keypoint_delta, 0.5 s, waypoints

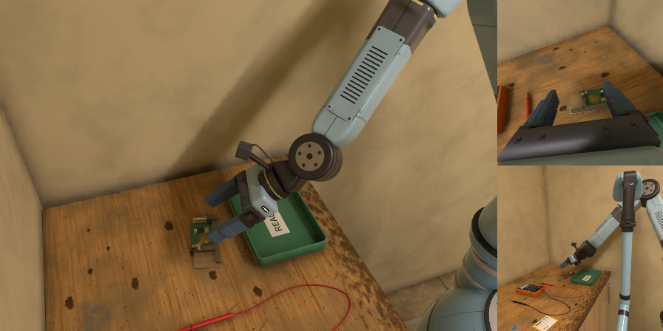R -59 654 600, -81 58 -9, -11 0 99, 82. Camera 1652, 0 66 75, 100 -1 0

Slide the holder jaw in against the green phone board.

R509494500501500489498500513
